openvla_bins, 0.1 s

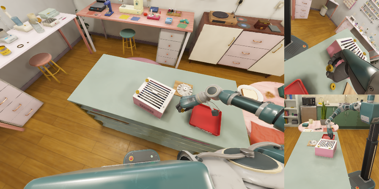R 267 104 681, 0 52 85, -100 -1 1, 19, tips 15 26 124, 24 61 125, 6 59 125, -10 42 58, -21 41 53. Base. Head -5 58. Camera 728, 0 -53 -85

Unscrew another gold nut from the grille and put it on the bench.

129 135 139 128 130 132 10 127 128 128 128 128 128 128 128 128 128 128 129 128 128 128 128 128 128 128 128
